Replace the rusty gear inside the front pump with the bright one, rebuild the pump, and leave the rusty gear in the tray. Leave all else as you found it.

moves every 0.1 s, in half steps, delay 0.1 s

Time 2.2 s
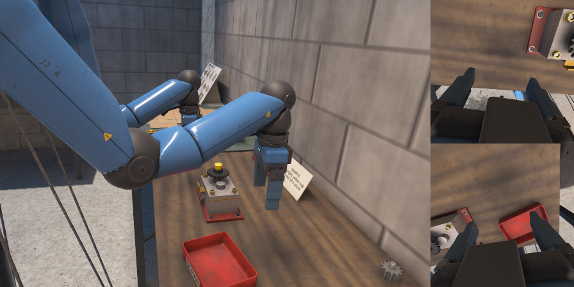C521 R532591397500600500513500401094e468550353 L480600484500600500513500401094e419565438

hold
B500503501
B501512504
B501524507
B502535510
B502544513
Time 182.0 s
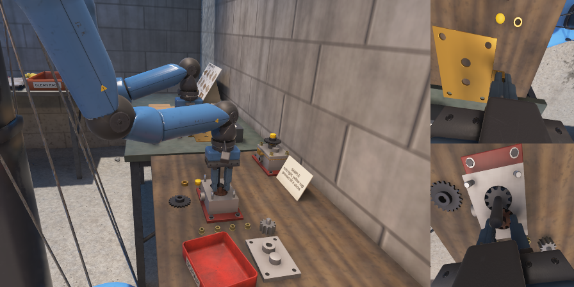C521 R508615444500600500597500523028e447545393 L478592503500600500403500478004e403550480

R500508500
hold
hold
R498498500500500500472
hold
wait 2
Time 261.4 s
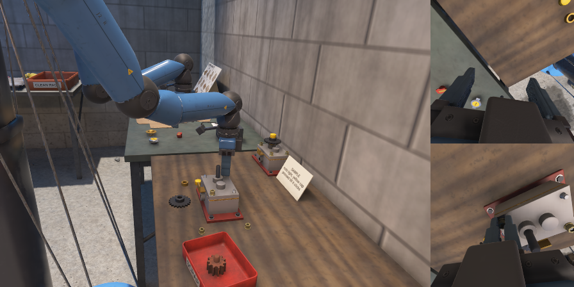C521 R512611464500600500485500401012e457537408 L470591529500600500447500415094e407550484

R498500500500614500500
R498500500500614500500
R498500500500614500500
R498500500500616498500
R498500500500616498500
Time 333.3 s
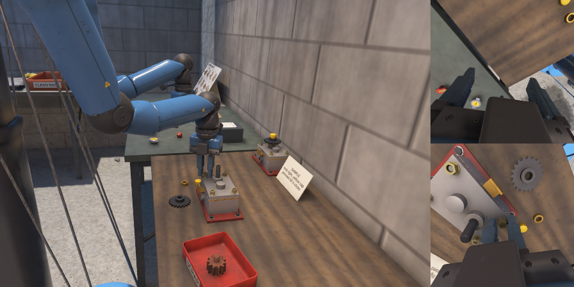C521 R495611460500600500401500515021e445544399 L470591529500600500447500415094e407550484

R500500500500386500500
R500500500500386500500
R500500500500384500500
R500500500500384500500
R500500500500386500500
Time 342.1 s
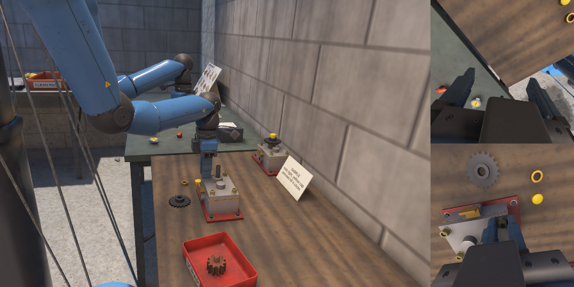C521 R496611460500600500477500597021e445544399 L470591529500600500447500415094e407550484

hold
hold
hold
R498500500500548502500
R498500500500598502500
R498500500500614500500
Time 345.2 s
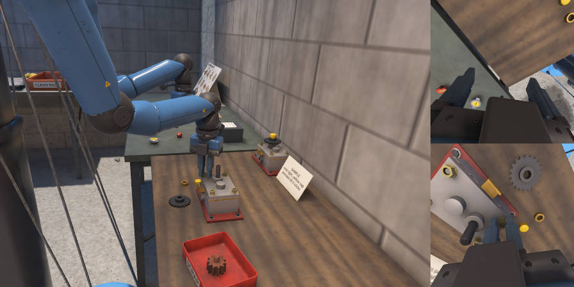C521 R496612460500600500404500529022e445544399 L470591529500600500447500415094e407550484

hold
hold
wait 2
R498500501500452500500
R498500500500404500500
R500500500500388498500
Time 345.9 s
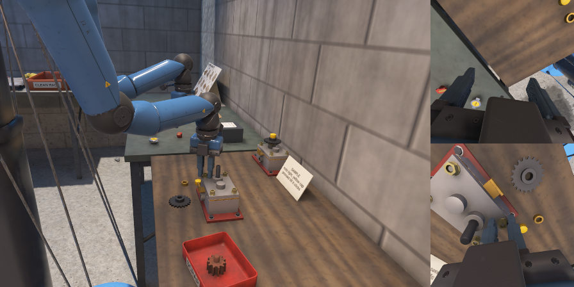C521 R495612460500600500401500515021e445544399 L470591529500600500447500415094e407550484

R500500500500386498500
R500500500500384500500
R500500500500384500500
R500498500500386500500
R500498500498386500500
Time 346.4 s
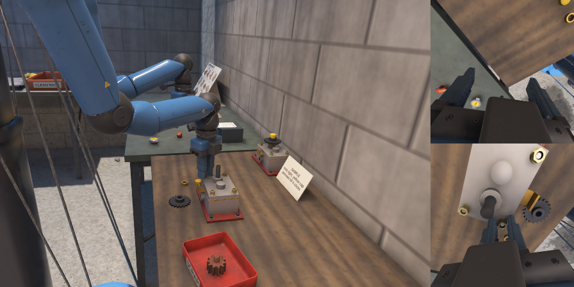C521 R495612460500600501441501420021e445544399 L470591529500600500447500415094e407550484

R500500500498386500500
R500500500500384500500
R500500500500384500500
R500500500500386500500
R498500500500386500500
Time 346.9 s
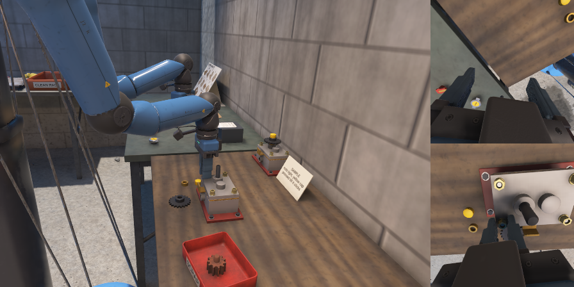C521 R496612460500600500544500410021e445544399 L470591529500600500447500415094e407550484

R500498500500386500500
R500498500500384500500
R500500500500384500500
R500500500500386500500
R500500500500386498500
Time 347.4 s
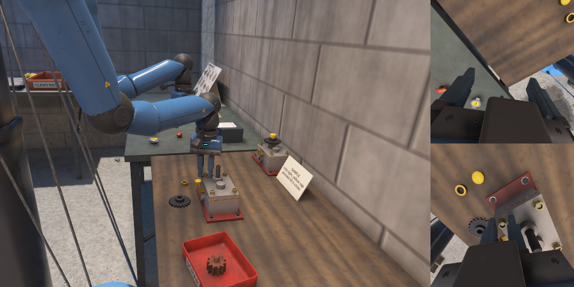C521 R495612460500600500600500498021e445544399 L470591529500600500447500415094e407550484

R500500500500386498500
R498500500498386500500
R500498500498384500500
R500498500500384500500
R500500500500386500500
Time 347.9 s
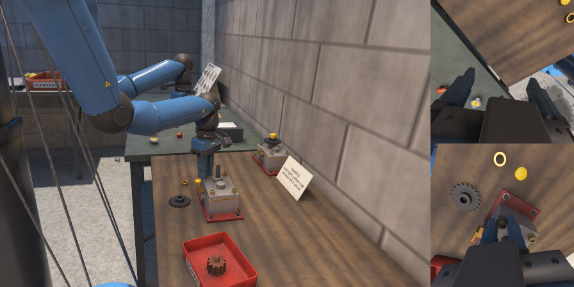C521 R495612460500600500548500588021e445544399 L470591529500600500447500415094e407550484

R500500500500394500479
R500500500500434500500
R500498500500476500500
hold
hold
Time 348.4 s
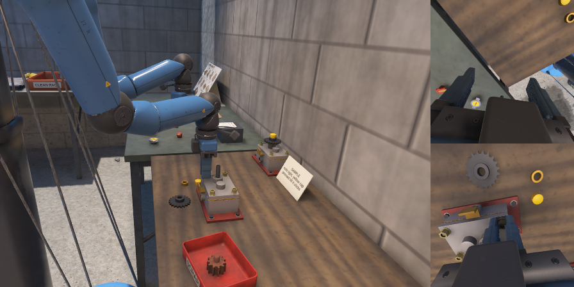C521 R496612460500600500477500597012e445544399 L470591529500600500447500415094e407550484

hold
hold
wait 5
R500498502500548500500
R500498502500596500500
R500498502500612500500
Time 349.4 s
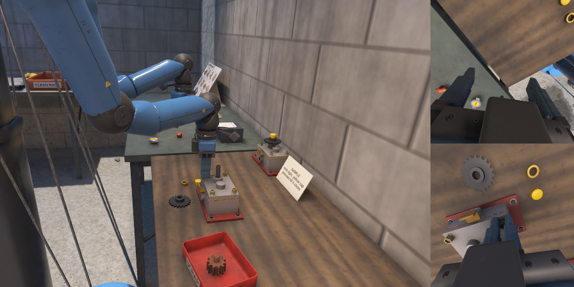C521 R496612460500600500502500600012e445544399 L470591529500600500447500415094e407550484

R500498502500614500500
R500498502500614500500
R500498502500614500500
R500498502500614500500
R500498502500614498500
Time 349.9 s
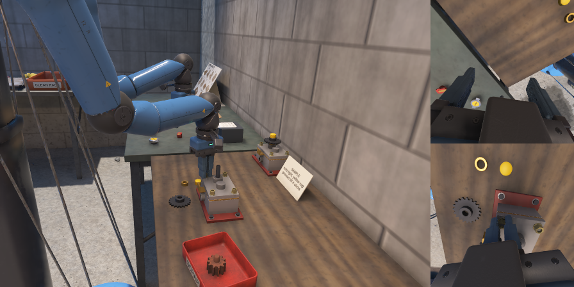C521 R496612460500600500589500545012e445544399 L470591529500600500447500415094e407550484

R500498502500614498500
R500498502502614500500
R500498502502614500500
R500498502500614500500
R500498502500614500500
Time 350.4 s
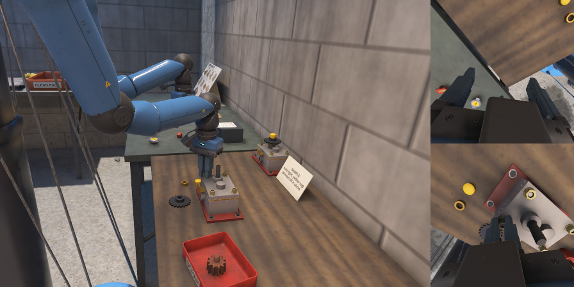C521 R496612460500600500582500443012e445544399 L470591529500600500447500415094e407550484

R500498502500614500500
R500498502500614500500
R500498502500614500500
R500498502500614500500
R500498502500614498500
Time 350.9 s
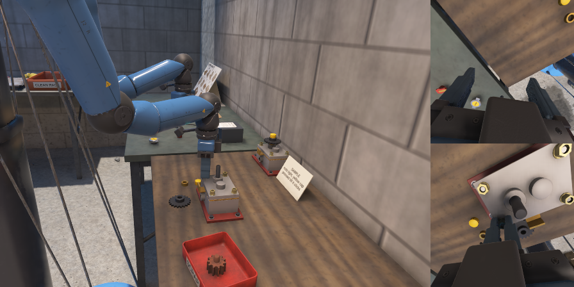C521 R496612460500600500488500401012e445544399 L470591529500600500447500415094e407550484

R500498502500614498500
R500498502502610500500
R500498502502588500500
R500498502500560500500
R500498500500534500500
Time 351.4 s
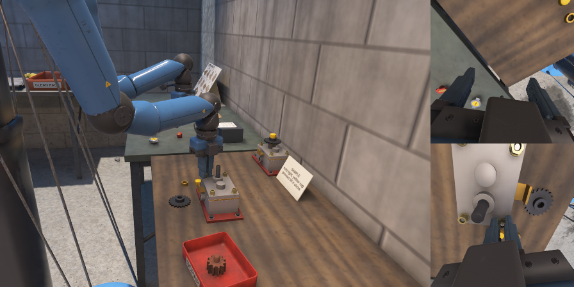C521 R495612460500600500413500450013e445544399 L470591529500600500447500415094e407550484

hold
R500498500
hold
R500498500500502500511
hold
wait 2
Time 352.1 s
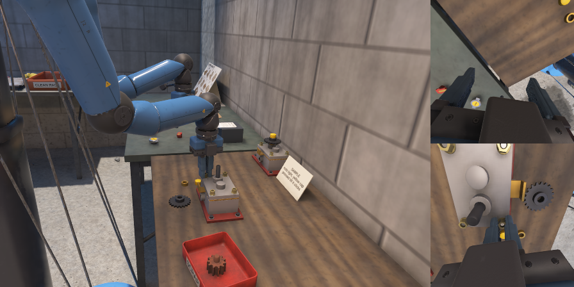C521 R495612460500600500409500459013e445544399 L470591529500600500447500415094e407550484

hold
hold
R500496500500498500500
R498484501500488500500
R493474504500470500513
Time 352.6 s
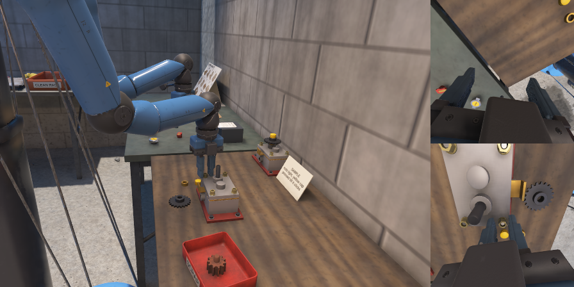C521 R496611460500600500409500458024e445544399 L470591529500600500447500415094e407550484

R475480521500436500500
R458490540500406500500
R448504549500392500500
R445516553500390500500
R447528551500390500500
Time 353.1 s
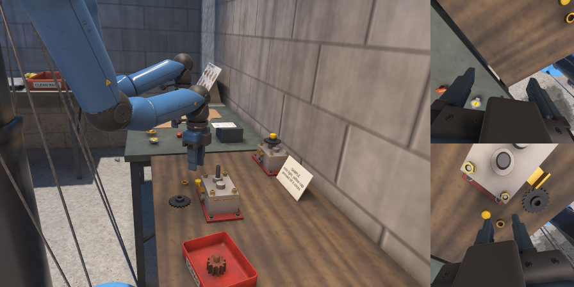C521 R486609469500600500464500407037e443544402 L470591529500600500447500415094e407550484

R455538543500398500500
R469544526500436500500
R487542513502478500500
R495526503
R498508500500500500500
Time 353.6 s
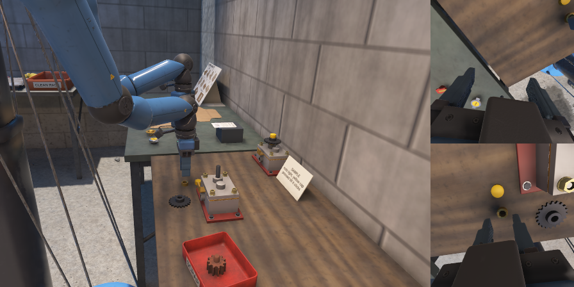C521 R477619477500600500523500403037e442542408 L470591529500600500447500415094e407550484

R500500500
hold
R500502500
R500516500
R502532500
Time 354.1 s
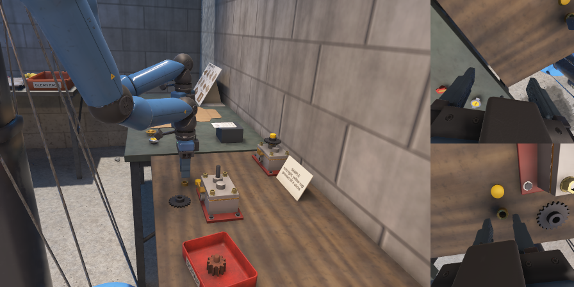C521 R477620478500600500523500403037e442542409 L470591529500600500447500415094e407550484

R502540500
R500538498
R500526500
R500516500
R498508500
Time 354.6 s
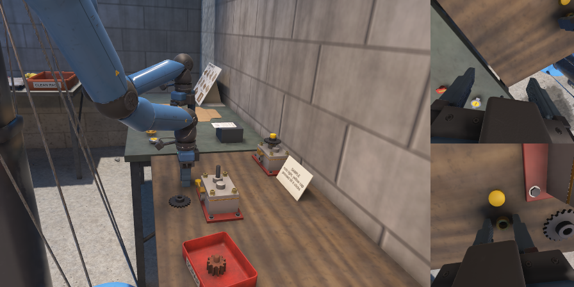C521 R478629478500600500523500403037e444540412 L470591529500600500447500415094e407550484

hold
hold
R500498500502500500463
hold
hold
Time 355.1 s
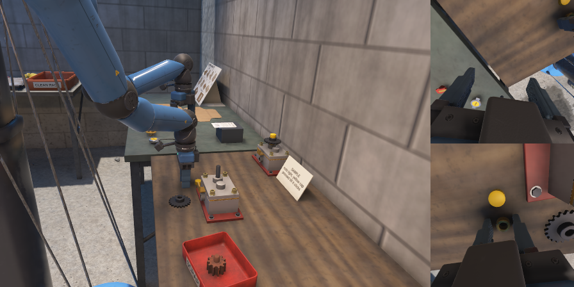C521 R478630478500600501523501403036e444540412 L470591529500600500447500415094e407550484

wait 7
R500502498
hold
hold
R500480498
R506452493
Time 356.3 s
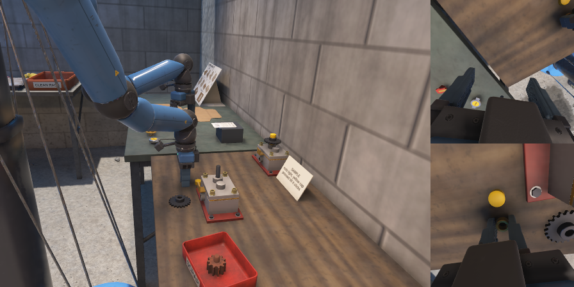C521 R477630477500600501523501403022e444540412 L470591529500600500447500415094e407550484

R520426484
R533412471
R548412460
R559420450
R566428444
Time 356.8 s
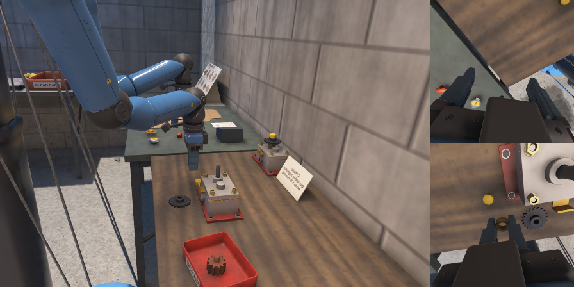C521 R486609470500600501523501403022e443543403 L470591529500600500447500415094e407550484

R571436442
R571448442
R564462445
R544486461
R523506481
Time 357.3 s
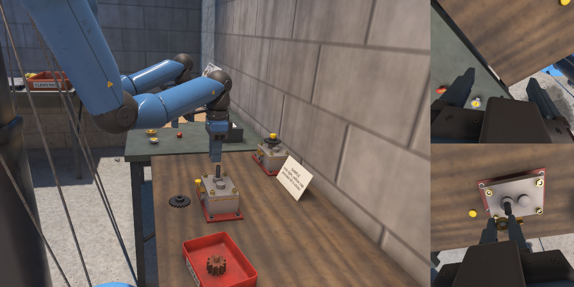C521 R504595455500600501522501403022e447544398 L470591529500600500447500415094e407550484

R510510494
hold
hold
hold
hold
R500502500
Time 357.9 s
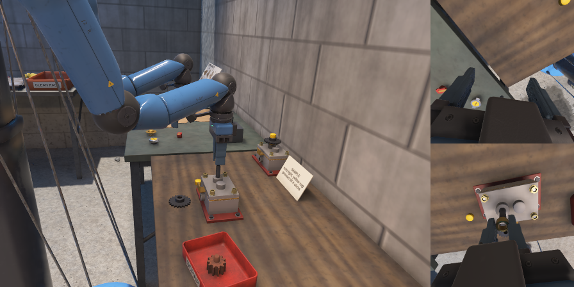C521 R506596454500600501523501403022e449544398 L470591529500600500447500415094e407550484

R500504500502500499500
R500506500
R498508500
R498510500
R500510500
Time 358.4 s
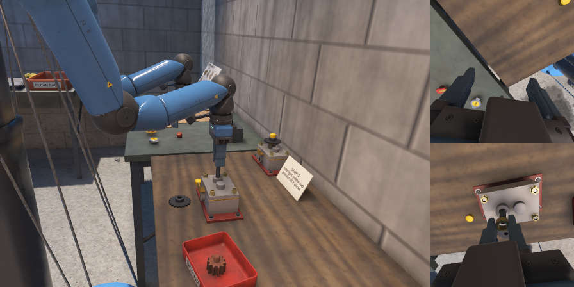C521 R506598454501600502523501403022e448544397 L470591529500600500447500415094e407550484

R500510500
R500510500
R500510500
R500508500
R500508500
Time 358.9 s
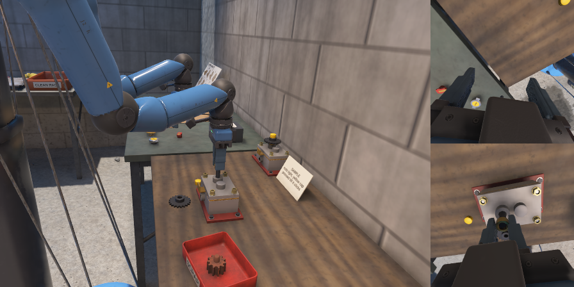C521 R506601454501600502523501403022e448544397 L470591529500600500447500415094e407550484

R498510500
R498510500
R500510500
R500510500
R500510500
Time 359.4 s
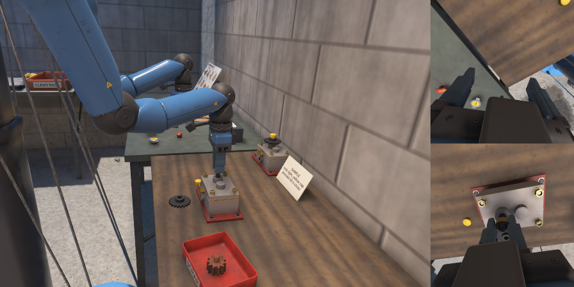C521 R506604454501600502523501403022e448544397 L470591529500600500447500415094e407550484

R500510500
R500510500
R500508500
R500508500
R498510500
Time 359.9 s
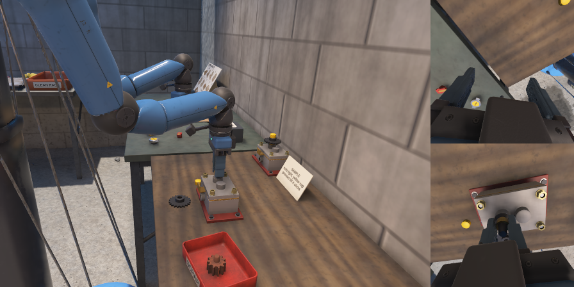C521 R506606454501600502523502403022e448544397 L470591529500600500447500415094e407550484

R500510500
R500506500
hold
hold
R498502500500500502514
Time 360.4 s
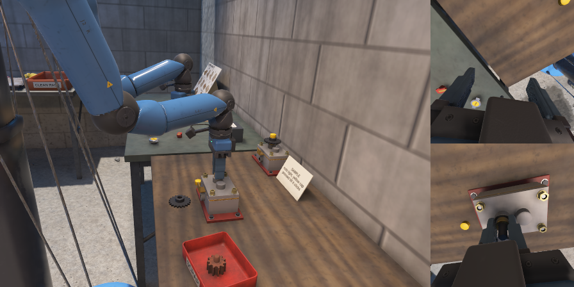C521 R506608454501600502523501403022e448544397 L470591529500600500447500415094e407550484

hold
R500502500500500500500
hold
hold
hold
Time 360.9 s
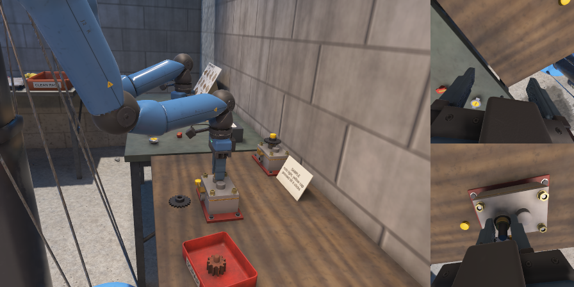C521 R506608454500600501523501403036e448544397 L470591529500600500447500415094e407550484

R500490500
R498474500
R498462500
R500454498
R492460498
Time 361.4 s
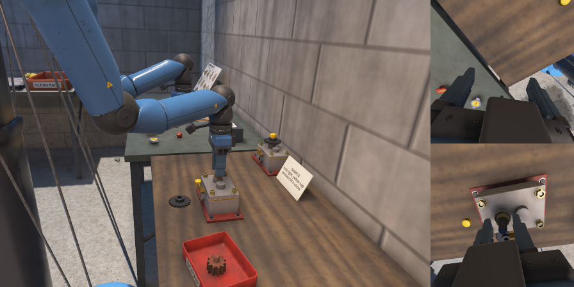C521 R506604454500600502523501403036e448544397 L470591529500600500447500415094e407550484

R476476497
R454498494498500500507
R430516490
R417530487
R414542488500500502500
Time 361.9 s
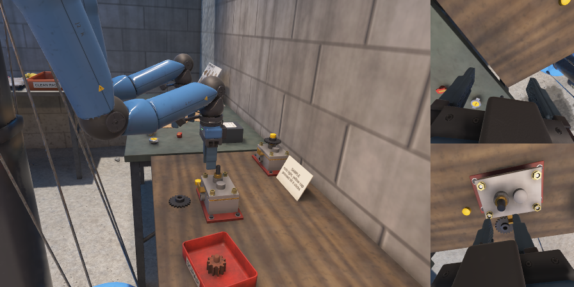C521 R496600452501600501523501403036e442546393 L470591529500600500447500415094e407550484

R422552490
R434562491
R454562494
R476550497
R492530498
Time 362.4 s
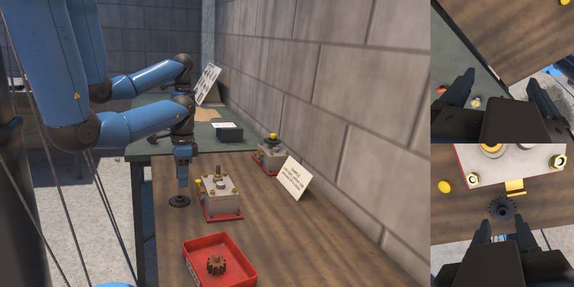C521 R477614450500600500523500403043e431549384 L470591529500600500447500415094e407550484

R498512500
hold
hold
R500516500
R502534499498500500500
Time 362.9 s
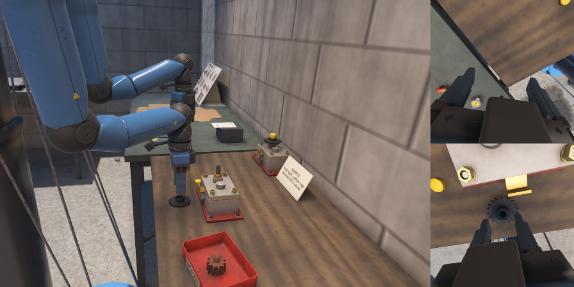C521 R476618450500600501523500403043e431549384 L470591529500600500447500415094e407550484

R502540499
R500536500
R500526502
R500516500
hold
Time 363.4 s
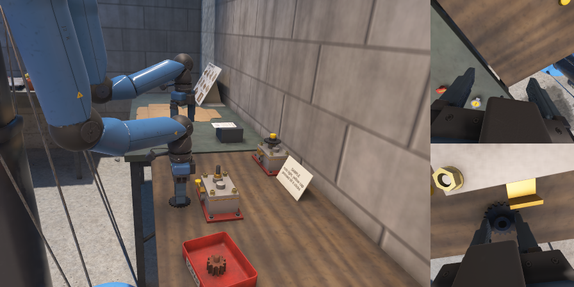C521 R476628449500600499523499403043e432549386 L470591529500600500447500415094e407550484

R500502500
R500500500500500500460
R500500500500500500460
R500500500500500500460
hold
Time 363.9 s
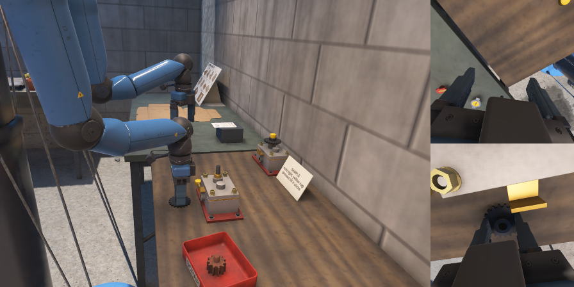C521 R476629449500600500523500403042e433549386 L470591529500600500447500415094e407550484

R500498500500500500464
hold
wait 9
R498480500
R498462500
R500450500
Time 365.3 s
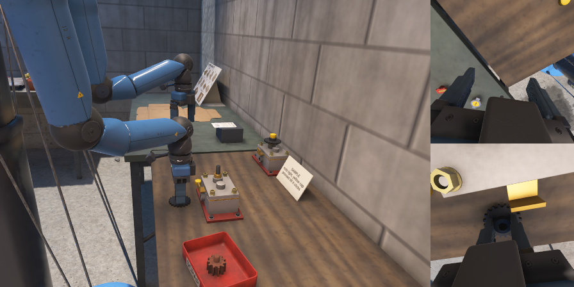C521 R476627449500600500523500403029e432549386 L470591529500600500447500415094e407550484

R502444500
R512432501
R528420504
R546418506
R562424508
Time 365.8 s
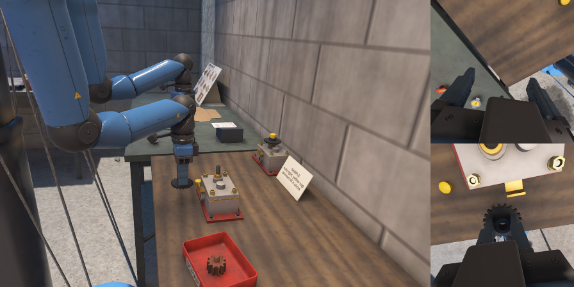C521 R479610450500600500523500403029e432549385 L470591529500600500447500415094e407550484

R573432511
R579442512
R579458512
R571476510
R548500507
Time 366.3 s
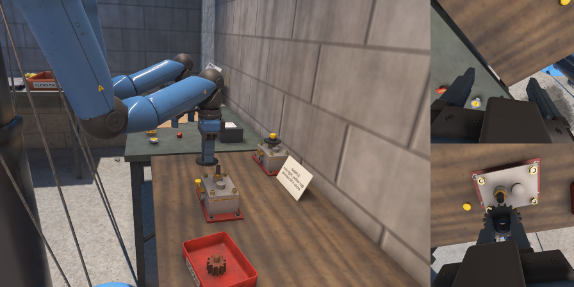C521 R499593453500600500523500403029e445545395 L470591529500600500447500415094e407550484

R522516503
R506512501
R500502500
hold
hold
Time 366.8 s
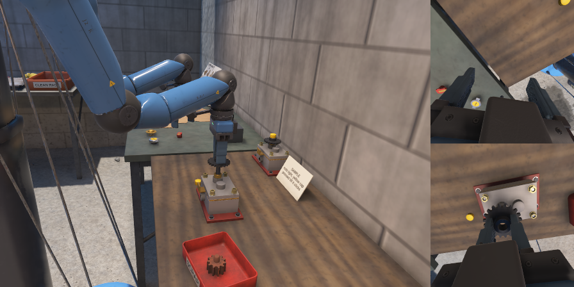C521 R506595454500600500523500403029e449543398 L470591529500600500447500415094e407550484

hold
hold
hold
R498500500
R499504498
